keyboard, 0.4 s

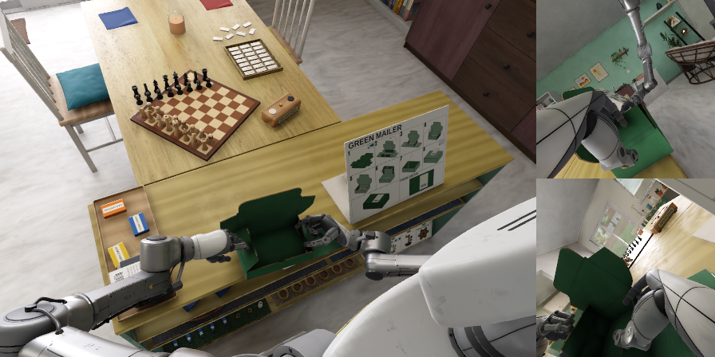R 164 968 475, -94 3 -34, -33 8 94, 31, tips 13 17 134, 18 81 135, 7 47 77, -11 44 69. L -37 936 391, 47 86 17, -81 50 -29, 29, tips 14 -20 134, 16 -82 135, 7 -47 81, -11 -43 71. Base. Camera 1779, 5 82 58, 100 -6 0

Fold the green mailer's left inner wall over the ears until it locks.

R> z5 index 0 1 0 ring 0 0 1 L> d11 f8 w8 z2
